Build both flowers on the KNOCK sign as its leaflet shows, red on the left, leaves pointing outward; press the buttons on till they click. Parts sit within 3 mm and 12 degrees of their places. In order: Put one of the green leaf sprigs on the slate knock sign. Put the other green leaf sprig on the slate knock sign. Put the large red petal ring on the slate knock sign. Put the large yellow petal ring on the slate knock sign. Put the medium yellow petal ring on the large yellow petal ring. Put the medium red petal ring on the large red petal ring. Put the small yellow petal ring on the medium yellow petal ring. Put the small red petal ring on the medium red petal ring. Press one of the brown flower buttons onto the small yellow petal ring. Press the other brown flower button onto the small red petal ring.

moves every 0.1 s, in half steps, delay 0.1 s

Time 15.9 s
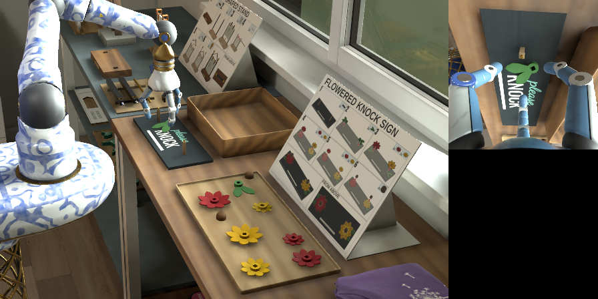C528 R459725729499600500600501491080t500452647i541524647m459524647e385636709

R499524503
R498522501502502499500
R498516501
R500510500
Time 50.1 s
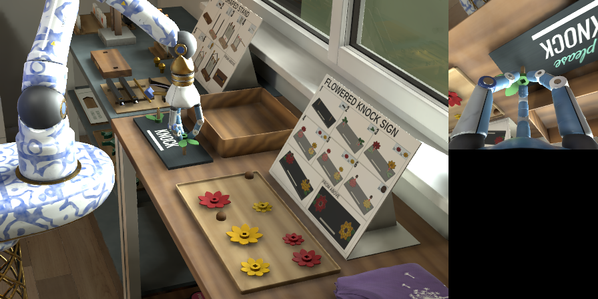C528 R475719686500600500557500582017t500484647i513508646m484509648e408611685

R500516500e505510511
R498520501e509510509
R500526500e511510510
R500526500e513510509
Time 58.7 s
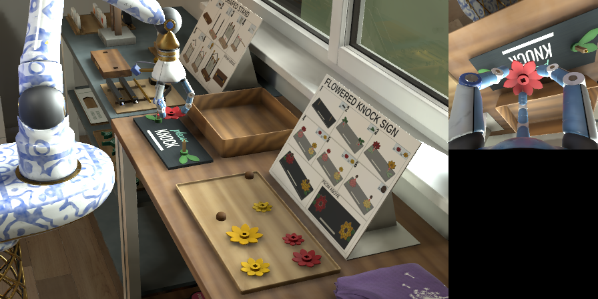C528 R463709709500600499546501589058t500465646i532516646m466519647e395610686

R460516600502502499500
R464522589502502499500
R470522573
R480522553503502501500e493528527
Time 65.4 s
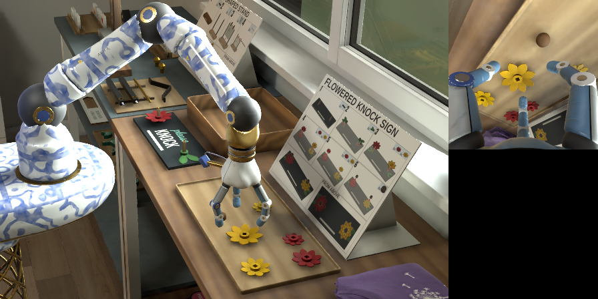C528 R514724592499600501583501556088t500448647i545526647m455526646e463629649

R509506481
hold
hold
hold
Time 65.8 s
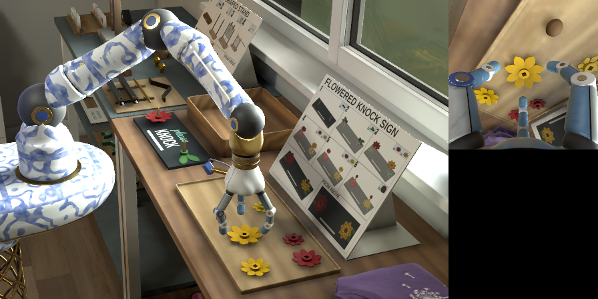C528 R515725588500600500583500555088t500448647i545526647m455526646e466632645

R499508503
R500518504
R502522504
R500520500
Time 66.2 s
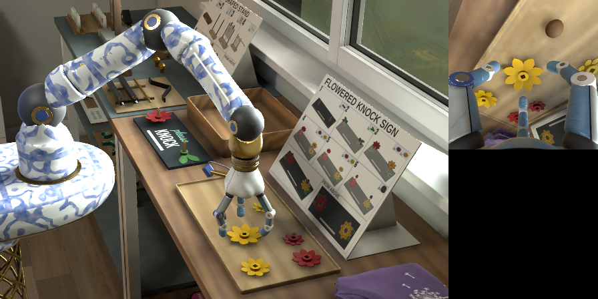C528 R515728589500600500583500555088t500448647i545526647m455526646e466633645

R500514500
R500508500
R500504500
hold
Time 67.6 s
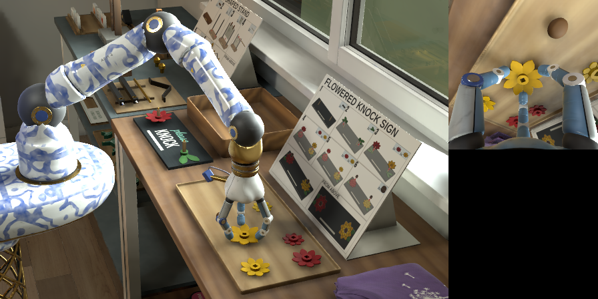C528 R515730589500600500583500555058t500465647i532518647m466519647e467634645

Rt500501499m506497498
hold
hold
R500482500
R498466505
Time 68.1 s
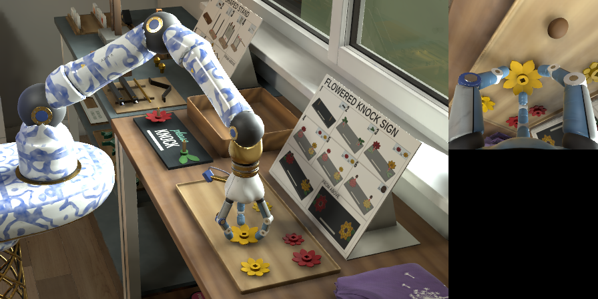C528 R515730589500600500583500555058t500465646i532517646m466519646e467634645

R490462522500498500500e482478523
R483468541500496500500
R475470562500492500500
R467468577500490500500
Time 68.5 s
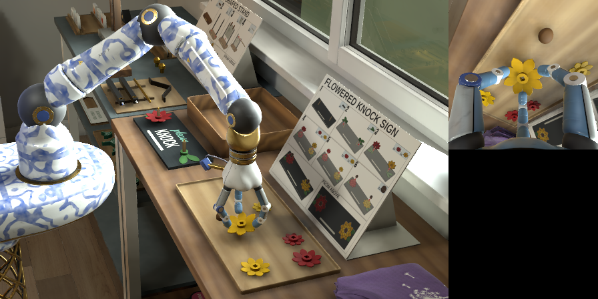C528 R513724593500600500582500557057t500465646i532517646m467518646e463629649

R464468589500488500500e443456559
R461470597501488502500
R460478600499486503500
R457482599499486503500
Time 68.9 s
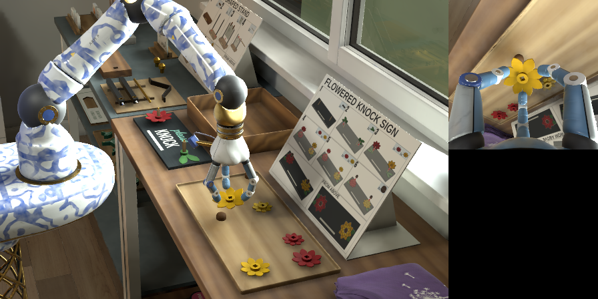C528 R506717612501600500578499563057t500466646i532517646m467518646e451619660

R458486600501486502500e434470543
R458488600501488502500e435474541
R458490600501488502500e432476535
R458486600501486502500e431478527
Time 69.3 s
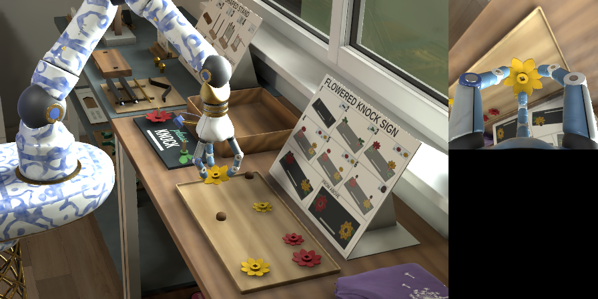C528 R497714633501600499571500570057t500466646i532517646m467518646e436612670

R460484600501486502500e430480521
R460482600501486502500e433482517
R458486600501488502500e439486515
R458492600501488502500e445490514
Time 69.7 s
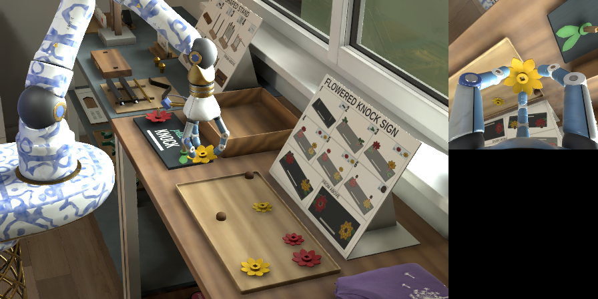C528 R488711654500600499563500577057t500466646i532517646m467518646e421607675

R460504600501486502500e454498519
R462514594503486501500e463504521
R466520584503490501500
R472522568503492501500
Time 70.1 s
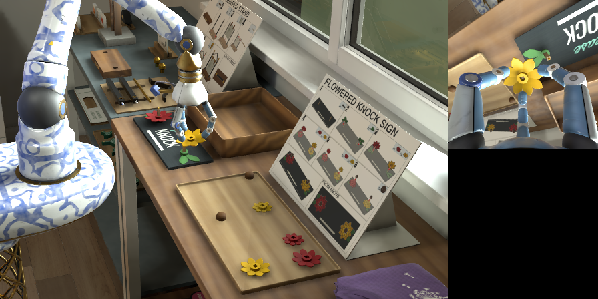C528 R480712675500600499556501583057t500466646i532517646m467518646e410607679

R480520548500494500500
R486518533500496500500
R492510517
R498504505503498501500
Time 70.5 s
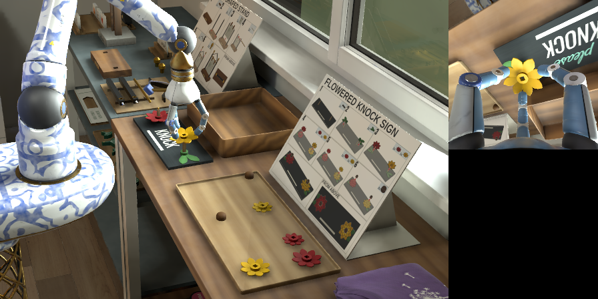C528 R475716686500600499552501585057t500466646i532517646m467518646e407609683

hold
hold
hold
hold
hold
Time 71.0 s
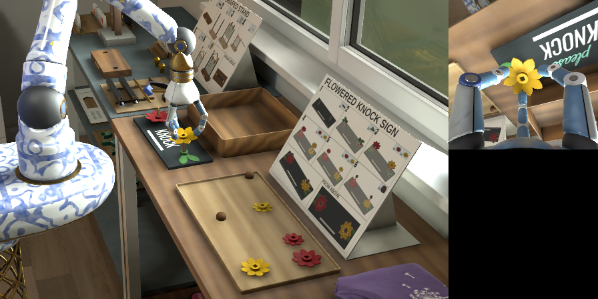C528 R475716687499600500551500586057t500466646i532517646m467518646e408608683

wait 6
R503500503484498509500
R507504506471498518500
R507510506477498513500
R503514501
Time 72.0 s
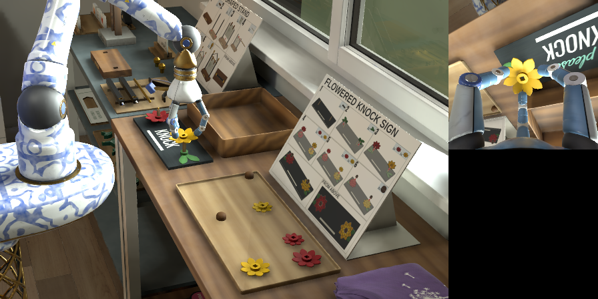C528 R475717687493599490550512586057t500466646i532517646m467518646e409613689

R499514498
R500516500e503512512
R501520502500500500500
R500526500
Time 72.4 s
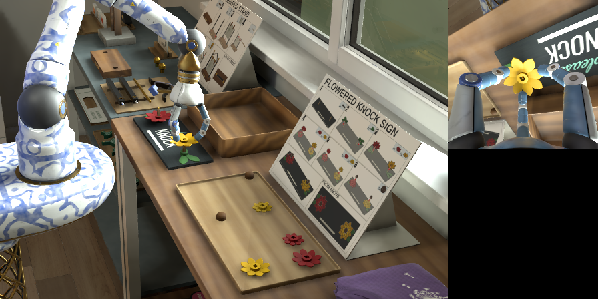C528 R475720687492599486549516585057t500466646i533517646m467518646e411617692

R500530500
R500528500
R500516500
R499506498
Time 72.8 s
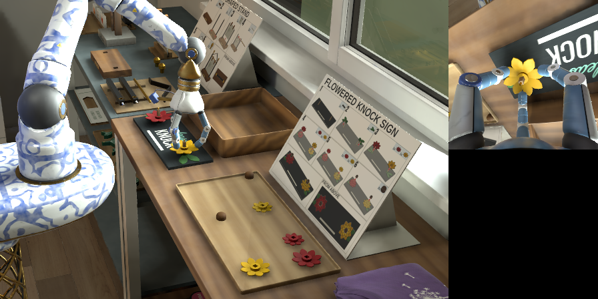C528 R476726687492599486549516585057t500466646i533517646m467517646e413619694

hold
hold
hold
hold
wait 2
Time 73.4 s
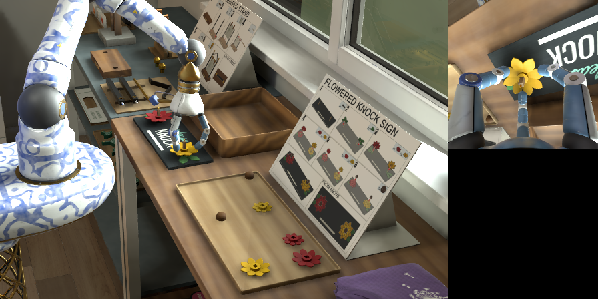C528 R475726687492599486549516585057t500466646i533517646m467517646e413619695

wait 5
Rt500499501i497500500m504499500
Rt500494501i502503501m499502501
Rt500488501i508506501m493506501
Rt500487500i510507500m491507500
Ri508505500m492506500
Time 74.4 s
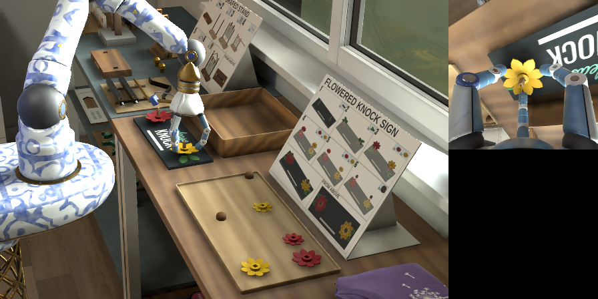C528 R475726687492599486549516585069t500457647i537521647m464521647e413619695

Rt500496500m495503500
Rm498501500
hold
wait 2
R500480500
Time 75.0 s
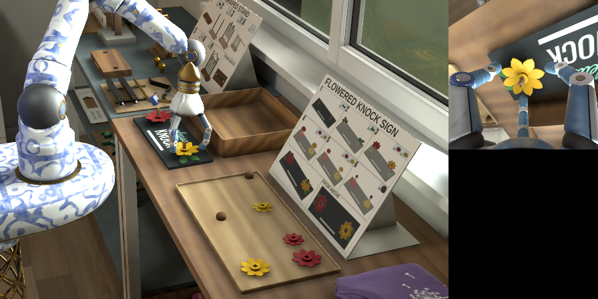C528 R475726687492599486549516585082t500451647i542524646m458525647e413619695

R500462500
R500454496
R503456488
R510462469e498484481
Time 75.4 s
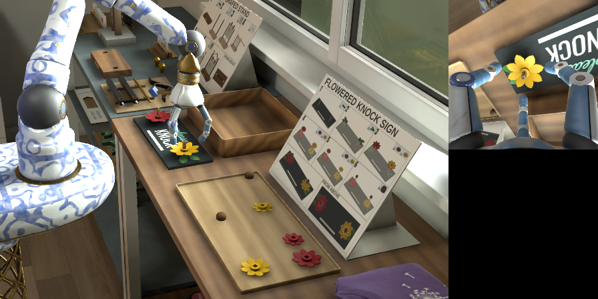C528 R476719686492599486549516585082t500451647i542524646m458525647e411616692

R514470448e507486481
R521478429e518486477
R524486417e526488475
R523496419
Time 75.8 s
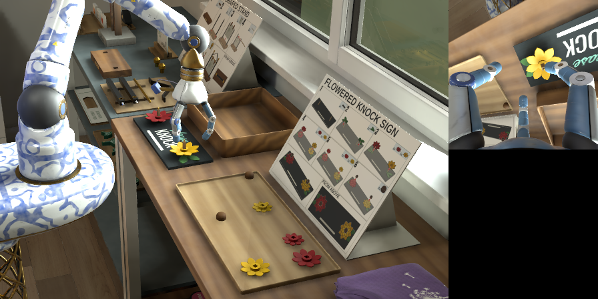C528 R479713674492599487549516586082t500451647i542524646m458525647e412613687

R520502432
R515506447
R511506462
R506504480
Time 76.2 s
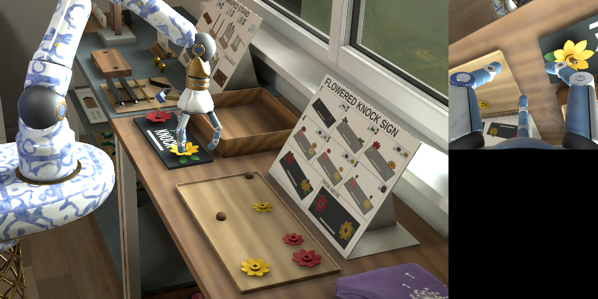C528 R483714661491599487549516586082t500451647i542524646m458525647e418611682

hold
hold
hold
B500499500
B504491496
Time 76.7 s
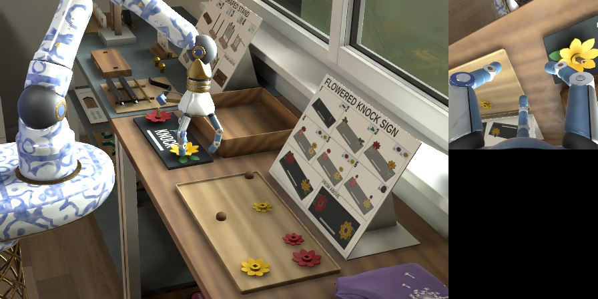C528 R483714660492599486549516586082t500451647i542524646m458525647e420611682

B510478490
B516465485
B519458483
B518460484
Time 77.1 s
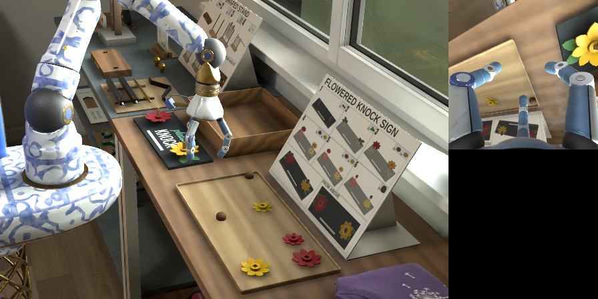C528 R491714651491599486552516584082t500451647i542524646m458525647e428611675

B513469487
B507484493
hold
hold
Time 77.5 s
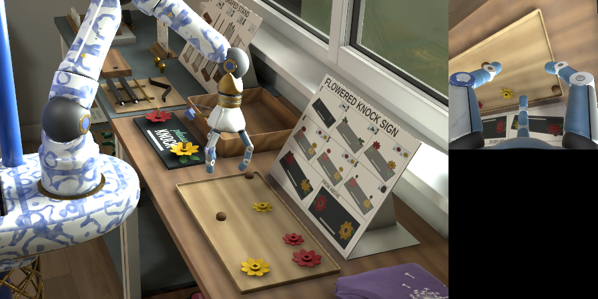C528 R502714637491599487555516582082t500451647i542524646m458525647e440611664

hold
hold
hold
R504502480
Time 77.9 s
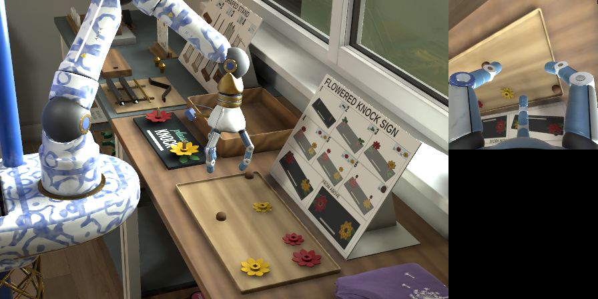C528 R502714638491599487555516582082t500451647i542524646m458525647e440611664

R508504459
R514508439
R516508425502500499500
R520510408503500497500e546502466
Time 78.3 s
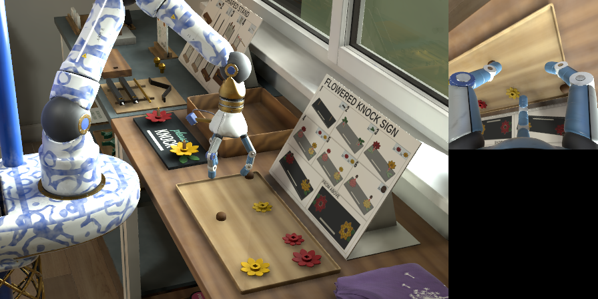C528 R504715630491599487554516582082t500451647i542524646m458525647e444611661

R522512398505498496500e550504460
R525512394506498495500e554506449
R524512393506500495500e555508442
R524512393506500495500e554512440
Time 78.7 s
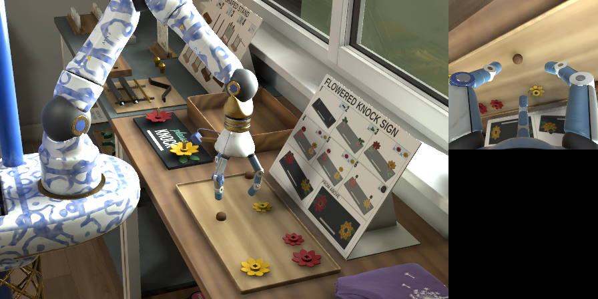C528 R508718610493599491554511583082t500451647i542524646m458525647e455612652

R525514394506500495500
R524514393504500494500
R522512393504500494500
R523512395506498493500e547526428
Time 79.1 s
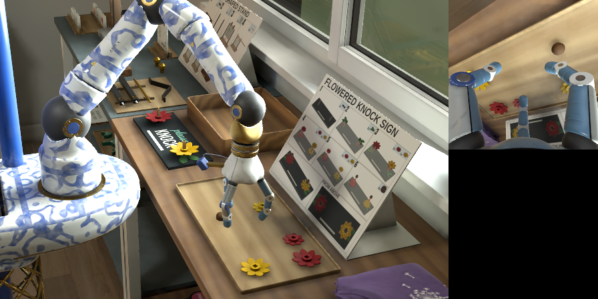C528 R514721587496600496554506584082t500451647i542524646m458525647e467616638

R523514400506498495500
R519514412505500496500
R515512427
R513510446
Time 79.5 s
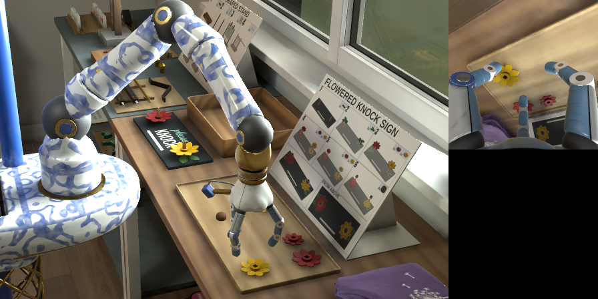C528 R518724567499600501554500584082t500451647i542524646m458525647e476622623

R510510465
R504506480
hold
R500498500
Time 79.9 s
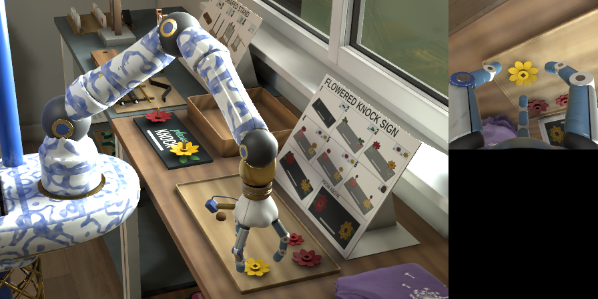C528 R520726558499600501554500584082t500451647i542524646m458525647e479626616

hold
hold
hold
R501510502500498500500t500505500i496498500m504497500
R503520501
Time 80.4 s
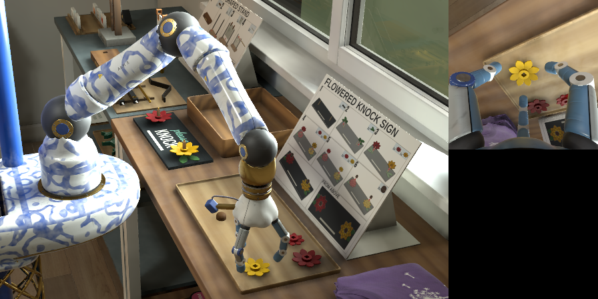C528 R520726558500600500554500584082t500451647i542524646m458525647e479625616

R503522501t500505500i496498500m504497500
R501520502i496498500m504498500e511512504
R500514500t500505499i493496499m507496499
R502510499t500502500i498499500m502499500
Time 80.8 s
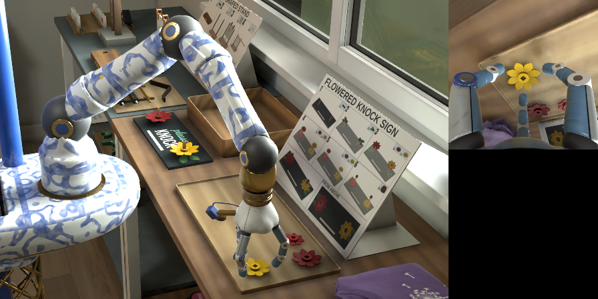C528 R521730558500600500553500585072t500456647i538522647m462522647e481628616

Rt500499500i501500500m499501500
Rt500498500
Rt500499500
hold
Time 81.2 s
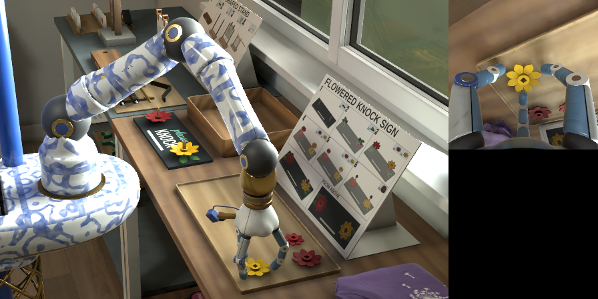C528 R521731558500600500553500585069t500457646i537521646m463521647e481628616

Rt500502500i498499500m503499500
Rt500508500i493496500m508496500
Rt500512500i490494500m510494500
Rt500512500i490494500m510494500
Rt500501500i498499500m502499500
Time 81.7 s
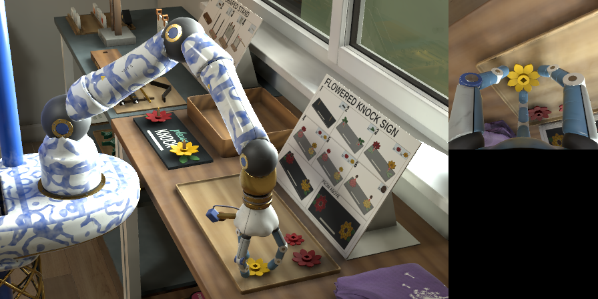C528 R521731558500600500553500585052t500466646i530517646m471517647e481628616

Rt500502499i496498499m505497498
Rt500505498i493497498m508495497
Rt500506499m508495498
hold
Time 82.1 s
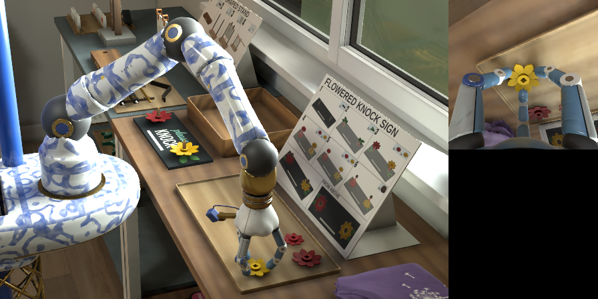C528 R521731558500600500553500585046t500470645i527514646m472516646e481628616

hold
hold
R499484503
R497468508
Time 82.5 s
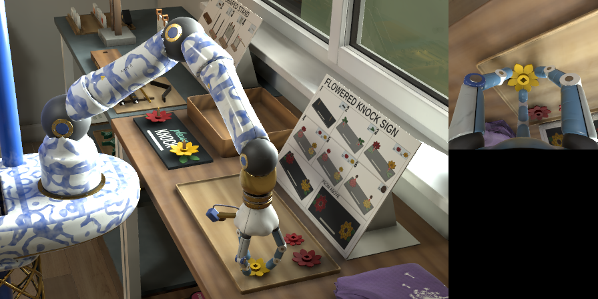C528 R521731558500600500553500585045t500471646i527514646m472515647e481628616

R490470526
R483482549500504500500
R474486573500506500500
R468486589500506500500e459462565
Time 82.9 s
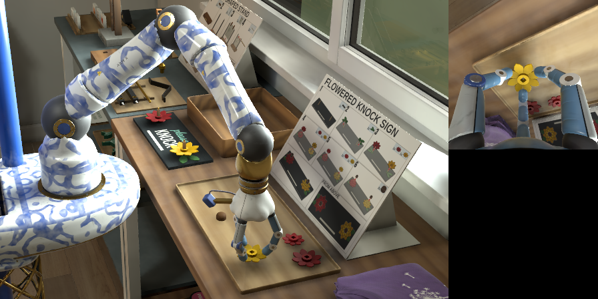C528 R518725566500600500555500584045t500471646i527514646m472515647e477623621

R464488600500508500500
R462488605501508502500
R460486606501508502500
R462484605501508502500e436468558
